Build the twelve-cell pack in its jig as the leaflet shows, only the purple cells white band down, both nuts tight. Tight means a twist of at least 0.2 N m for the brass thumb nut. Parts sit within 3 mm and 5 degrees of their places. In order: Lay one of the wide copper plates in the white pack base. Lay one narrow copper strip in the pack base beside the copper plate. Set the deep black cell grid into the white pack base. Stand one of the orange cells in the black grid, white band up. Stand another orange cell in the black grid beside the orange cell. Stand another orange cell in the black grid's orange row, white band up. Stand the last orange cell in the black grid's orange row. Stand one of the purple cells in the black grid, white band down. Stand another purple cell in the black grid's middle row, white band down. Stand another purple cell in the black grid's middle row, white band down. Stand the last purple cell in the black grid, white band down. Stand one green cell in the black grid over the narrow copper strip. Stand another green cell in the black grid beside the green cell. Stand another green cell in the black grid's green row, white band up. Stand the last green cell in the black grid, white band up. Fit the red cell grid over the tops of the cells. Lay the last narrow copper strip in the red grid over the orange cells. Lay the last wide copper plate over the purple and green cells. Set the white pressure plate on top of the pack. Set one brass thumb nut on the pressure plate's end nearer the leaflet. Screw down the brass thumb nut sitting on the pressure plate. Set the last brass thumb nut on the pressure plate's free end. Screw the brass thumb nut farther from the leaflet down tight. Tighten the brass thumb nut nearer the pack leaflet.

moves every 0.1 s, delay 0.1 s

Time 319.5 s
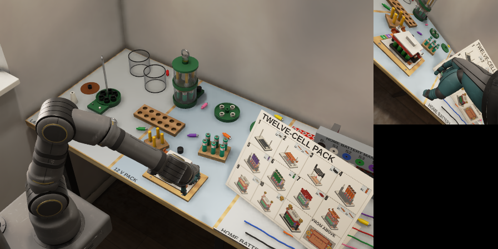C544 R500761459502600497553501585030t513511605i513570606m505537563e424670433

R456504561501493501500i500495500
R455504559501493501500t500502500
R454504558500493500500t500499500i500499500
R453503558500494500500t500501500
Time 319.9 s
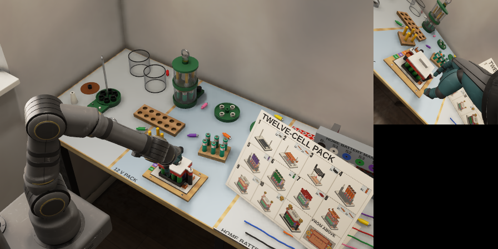C544 R486762478501600498547501588024t513514604i513565606m505537563e417669434

R451503557500494500500
R450503556501494501500t500501500
R449503554501493501500
R448503553501493501500
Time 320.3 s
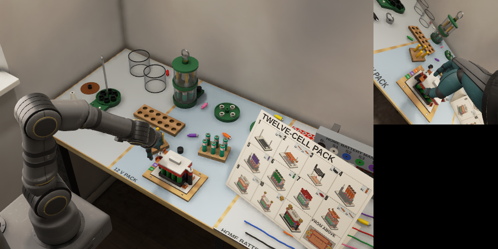C544 R471763496501600498541501591024t513514604i513565606m505537563e413668435

R446504551501493500500
R445504550501494500500
R444503549501494500500
R443502549501494501500
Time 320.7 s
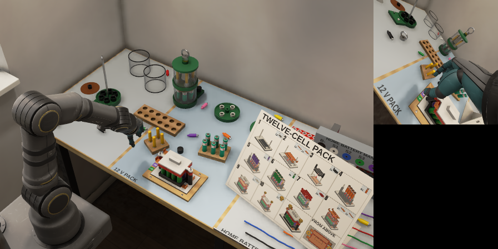C544 R452765514501600498534501594024t513514604i513565606m505537563e412668438

R442502548501494501500
R441502547501494501500
R440503546501494501500
R439503544501494500500
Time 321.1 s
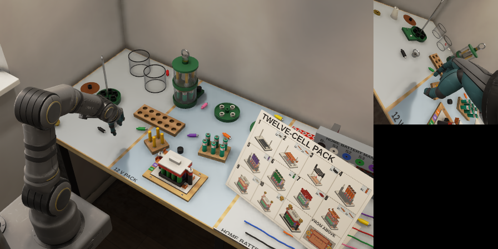C544 R436766527501600499528501596024t513514604i513565606m505537563e411669443

R438503543501494500500
R437503541501493500500
R436503540501493501500
R436503539501493501500
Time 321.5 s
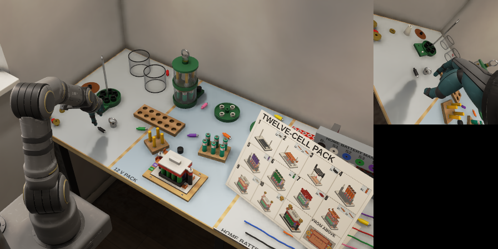C544 R414767542501600499521500598024t513514604i513565606m505537563e403672454

R435502537501494501500
R435503536500494500500
R434503535500494500500
R434505534501494500500
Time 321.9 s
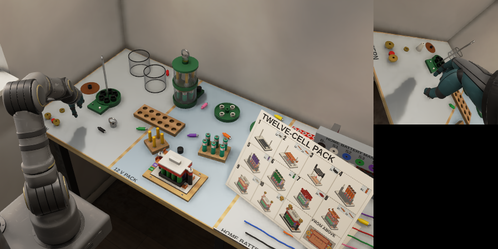C544 R393768554501600499514501599024t513514604i513565606m505537563e394677462

R435510532501495501500
R441519528501496501500
R455533521501497501500
R470543514
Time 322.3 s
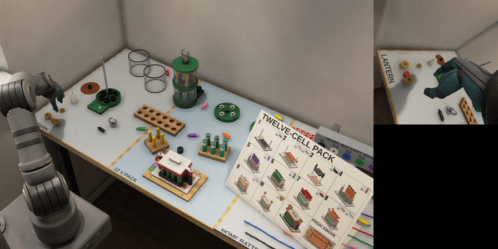C544 R376772562500600500510500600024t513514604i513565606m505537563e387683468

R485545507
R494538503
R499525500
hold
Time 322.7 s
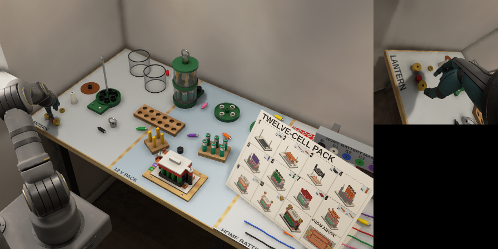C544 R370786565500600500509500600024t513514604i513565606m505537563e380693475

R501504499500499500500
hold
hold
R501499500
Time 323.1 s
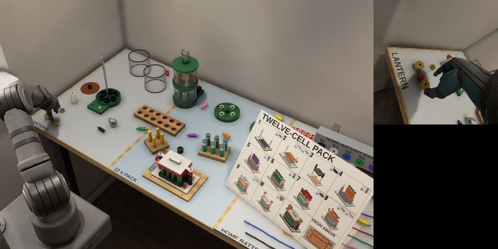C544 R370787565500600500508500600024t513514604i513565606m505537563e380694476

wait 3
R501508499
R501516499500501500500
R501522499
R500521500
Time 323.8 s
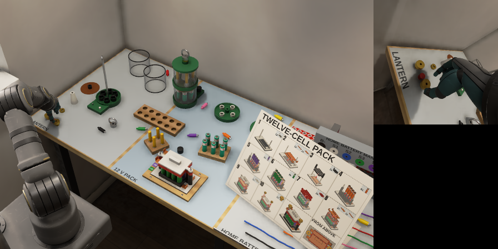C544 R370789565500600500508500600024t513514604i513565606m505537563e380695476

R500514500
R501508499
hold
hold
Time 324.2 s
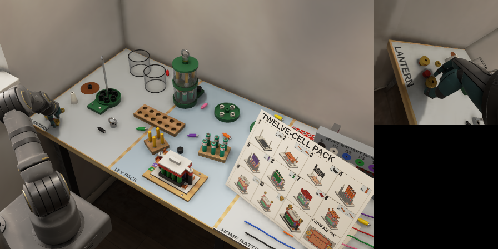C544 R370794565500600500509500600024t513514604i513565606m505537563e378698478

hold
R501499500t500502500i500497500
Rt500505500i500495500
Ri500495500
Rt500504500i500494500
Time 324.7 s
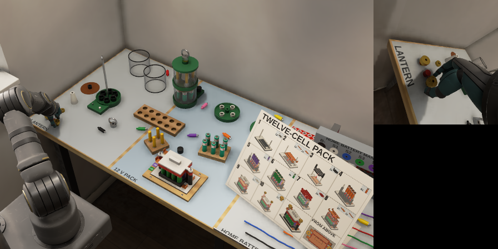C544 R370794565500600500509500600020t513517604i513562606m505537562e378698478

Rt500504500i500494500
Ri500494500
Rt499504500i500494500
Rt500501500i500499500
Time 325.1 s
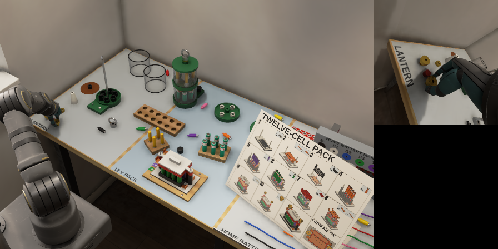C544 R370794565500600500509500600013t513520605i513556606m505537562e378698478

Rt500504499i500495498
Rt501508498i501491497m500500498
Rt501511497i502488496m500500497
Ri502490497
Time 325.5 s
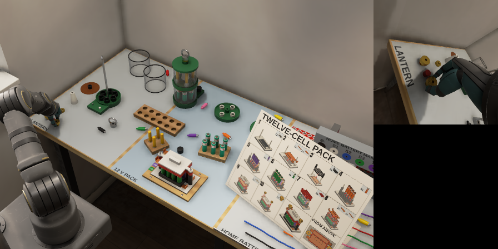C544 R370794565500600500509500600012t513521604i513554605m505537561e378698478

Rt501511497i502489497m500500497
Rm500500497
hold
hold
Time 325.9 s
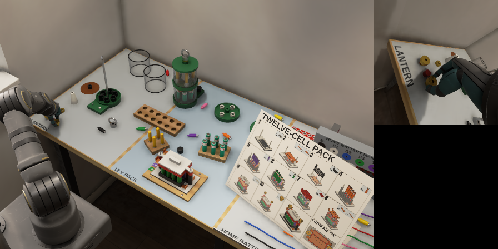C544 R370794565500600500509500600011t513522604i513554605m505537557e378698478

Ri501489497m500500497
hold
hold
Rt501510498m500500498
hold
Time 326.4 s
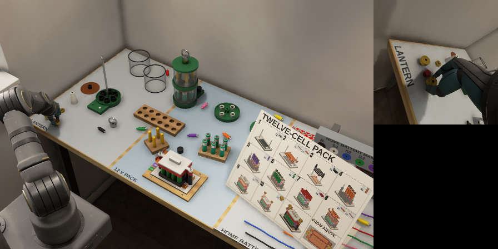C544 R370794565500600500509500600011t513522604i513555605m505537555e378698478

hold
R501481500m500501499
R502462499
R508443495500499500500
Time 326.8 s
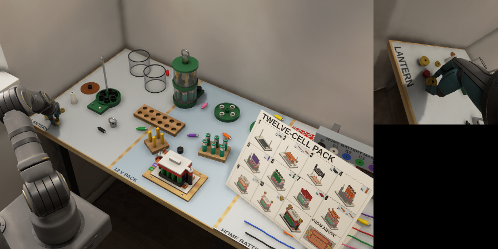C544 R370792565500600500508500600012t513521604i513554605m505537553e378698477

R517437490
R532442481499498500500
R546454474499497500500
R558471467500496500500
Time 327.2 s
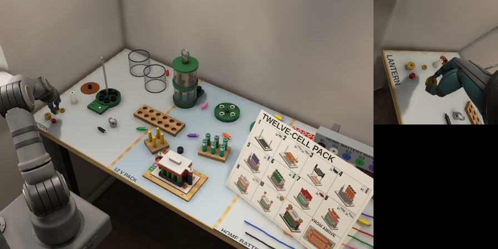C544 R376774561500600500507500600012t513521604i513554605m505538553e385686471

R564484463500496500500
R566493461500496500500
R567497461499496500500
R567498461499496500500
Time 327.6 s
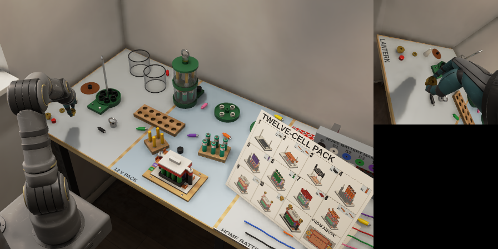C544 R395769550500600500503500600012t513521604i513554605m505538553e399676462

R568499461500496500500
R568499461500496500500e542492469
R568499462500496500500e537495469
R568498462500496500500e534497469
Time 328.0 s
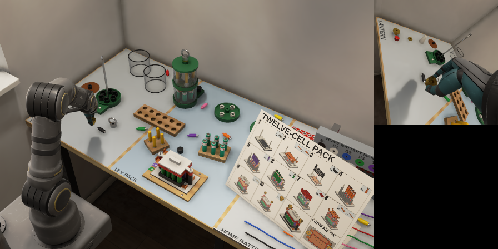C544 R418769537500600500498500600012t513521604i513554605m505538553e416672450

R568498462500496500500
R569498461500496500500
R569498460500496500500
R569499460500496500500
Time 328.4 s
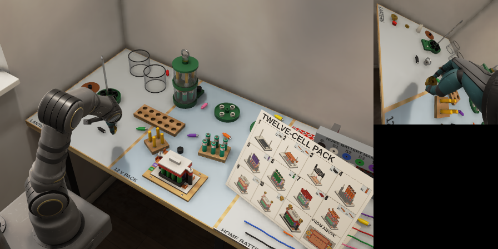C544 R437768526500600500494500600012t513521604i513554605m505538553e424672443

R569499460500496500500
R569499460500496500500
R569499460500496500500
R568499460500496500500
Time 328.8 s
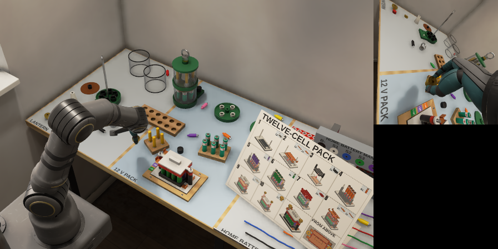C544 R458768514499600500490500599012t513521604i513554605m505538553e432673436

R567499461500496500500
R568500461500496499500
R568500461499496499500
R565500462
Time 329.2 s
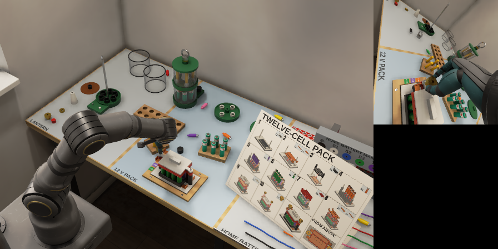C544 R479768502500600501485499599012t513521604i513554605m505538553e440677430

R561500464499498500500
R552502469
R541503476500499500500
R526503484
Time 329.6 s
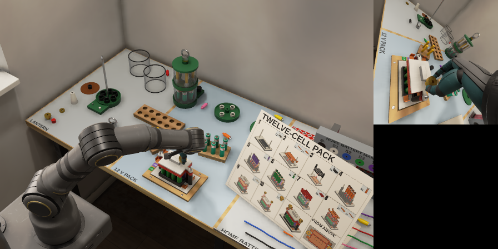C544 R498768491499600500483500599012t513521604i513554605m505538553e448683427

hold
R505501497
hold
hold
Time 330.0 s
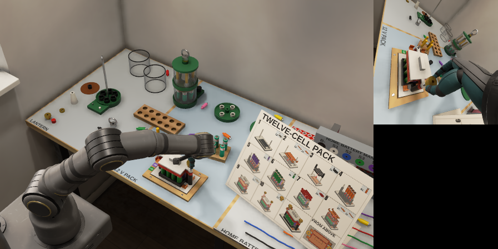C544 R503769488500600500482500598012t513521604i513554605m505538553e451686426

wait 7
R500500501
hold
hold
R500500501500500499500
R499502501501500498500
R499502501502500497500
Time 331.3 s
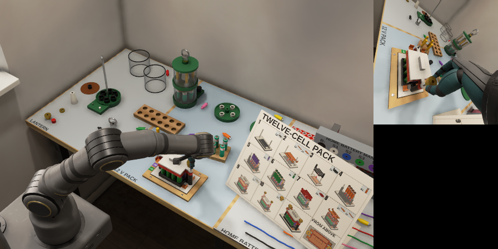C544 R503769488500600500482500598012t513521604i513554605m505538553e452686426

hold
R500502500
R500503500
R500506501
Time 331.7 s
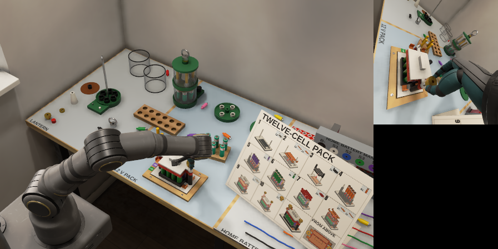C544 R502770489502600502483499598012t513521604i513554605m505538553e451686425

R500507501
R500508501
R500507500
hold
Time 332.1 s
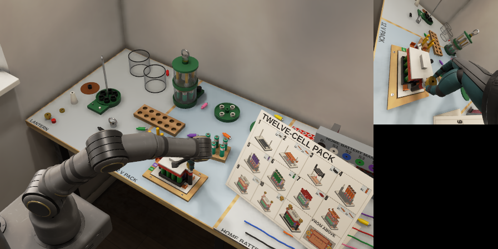C544 R502772489502600502482499598012t513521604i513554605m505538553e452687425

hold
hold
R500500500500507500500
R500500500500515500500
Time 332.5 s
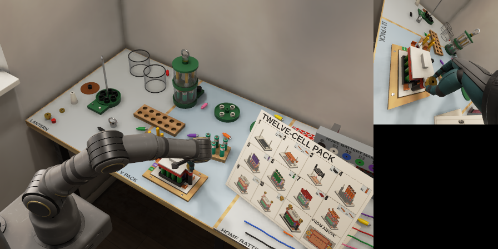C544 R502773489503600502483499599012t513521604i513554605m505538553e452687425

R500500500500521500500t500512497i501490497
R500500500500523500500
R500500500500524500500
R501500500500524500500
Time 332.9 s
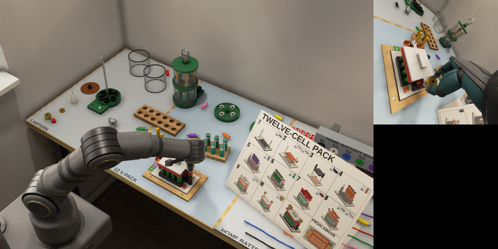C544 R502773489503600501503499600012t512521604i513554605m505538553e449684425

R501500501500524500500
R501500501500524500500
R501500501500524500500t503511497
R500500501500524500500
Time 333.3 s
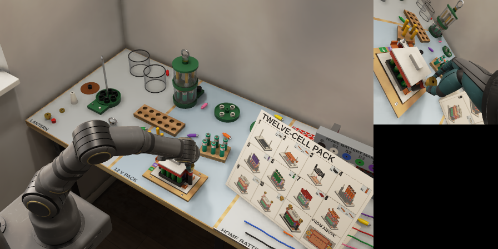C544 R502773489503600500529499596012t512521604i513554605m505538553e445681426

R501500500500524500500
R501500500500523500500
R501499501500517500500
hold
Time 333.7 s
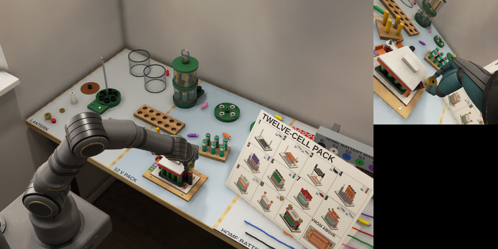C544 R503773488503600500553499585012t513521604i513554605m505538553e441678429

hold
R500500501
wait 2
Rt501506499i501495499
Rt501500500i500499500
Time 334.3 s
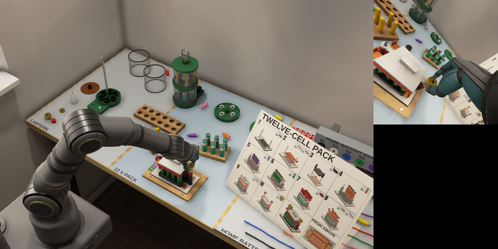C544 R503773489503600500557499582014t512520604i513554605m505538553e439677431

Rt500499500i500501500
R500500500t500499500i500502500
Rt500498500i500502500
Rt500498500i500503500
Rt500492500i500510500m500499503
Rt500487500i500515500m500500505
Rt500490500m500500506
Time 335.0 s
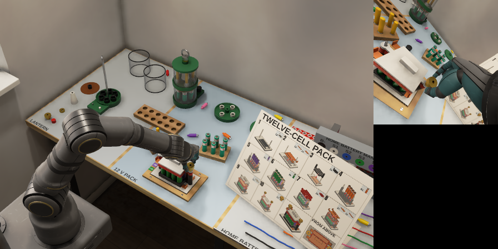C544 R503773489503600500557499582026t512512604i513564606m505537555e439677431

Rm500500505
Rm500500504
Rm500499503
hold
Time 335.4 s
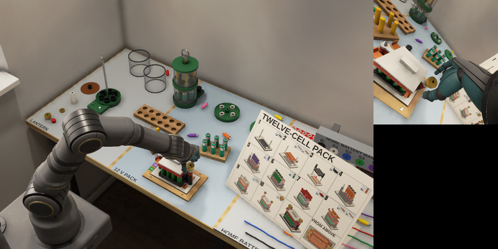C544 R503773489503600500557499582035t512507604i513571605m505537561e439677431

hold
R492498498500500502500m500500501
R485497495500500503500
R482497492
R486498490
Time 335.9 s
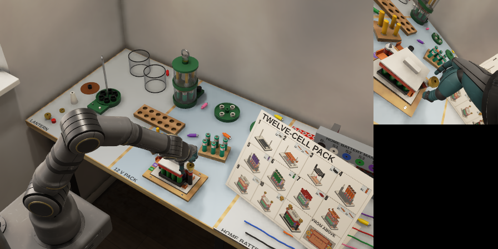C544 R500772488501600500557500582035t512506604i513571605m505536562e438676431

R496499488
R505499487
R512500487
R514500486
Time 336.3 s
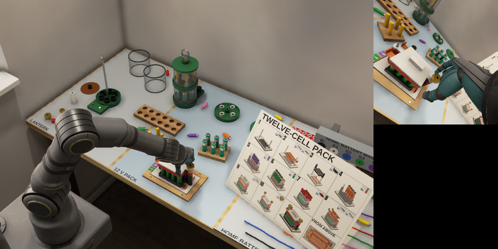C544 R498772484500600500557500582037t512506604i514575605m505536562e436675428

R511500483i499496500
R504500482i499493500
R496500483i499492500
R490500487i500491500
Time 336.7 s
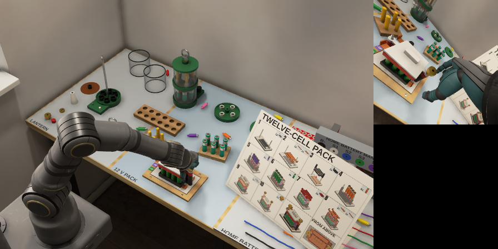C544 R501772480500600500557500582037t512506604i512576605m505537562e437675427

R486500495i501491500
R484500503i501495500
R484500510
R485500514i501501501
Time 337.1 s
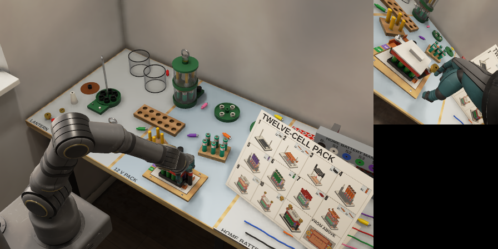C544 R497772478500600500558500582032t512506604i512566605m505537562e434674425

R491500517i501504501
R498501518i501506501
R505501517i501507500
R511500514i500507500
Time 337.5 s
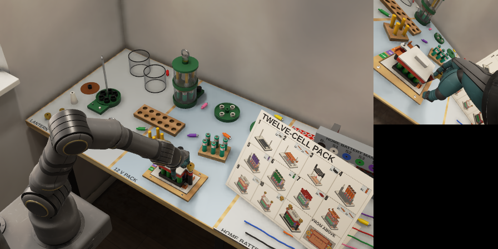C544 R494772483500600500557500582032t512507604i513567606m505537562e433673427

R514500505i500506499
R516500496i499505499
R517500489
R516500486
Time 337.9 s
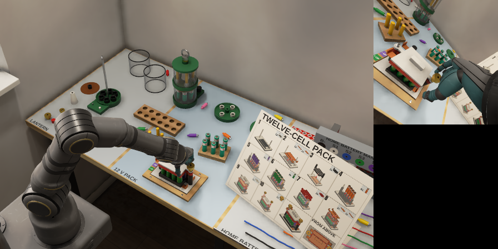C544 R498772484500600500557500582037t512507604i514576605m505537562e436675428

R511500483i498497500
R503500482i498495501
R495500484i499494501
R490500487i500493501
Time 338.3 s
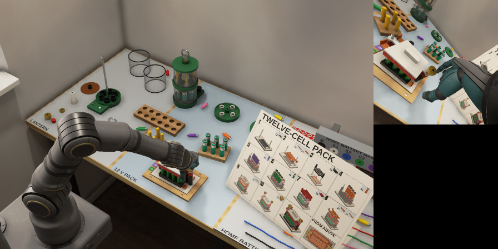C544 R501772480500600500557500582038t512506604i512577605m505537562e437675427

R486500495i500493501
R484500504i501494500
R483500511
R484500514i502498500
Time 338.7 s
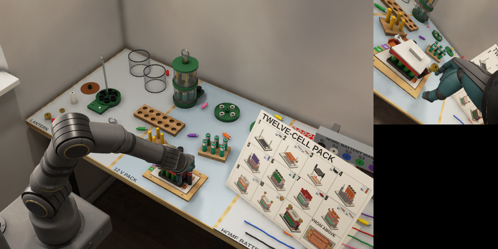C544 R497772478500600500558500582033t512506604i511569605m505536562e434674425

R490500517
R497501519i502504501
R506501518i502506500
R511500514i501508500
